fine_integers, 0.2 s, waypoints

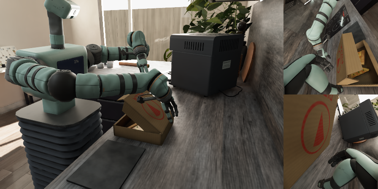R 616 -42 98, 34 -1 -94, 0 100 -1, 46, tips 13 9 105, 17 68 105, 4 68 105. L 444 90 214, 14 6 -99, -57 82 -4, 46, tips 13 -10 104, 18 -69 106, 4 -68 105. Base. Camera 763 -748 456, -35 87 -34, 93 37 -1
61615,-4249,9844,33,27995,-168,4649,1295,940,10488,1744,6850,10550,374,6849,10549,44374,8953,21406,-8965,28489,158,4582,1253,-1008,10414,1768,-6857,10562,365,-6843,10498,0,0,0

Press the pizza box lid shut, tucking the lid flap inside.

62252,-1184,6746,42,28555,-82,4610,1295,949,10490,1735,6849,10480,376,6867,10552,43718,5900,21633,-12841,28501,-137,4606,1243,-1020,10415,1771,-6877,10563,333,-6797,10568,-8,-11,0
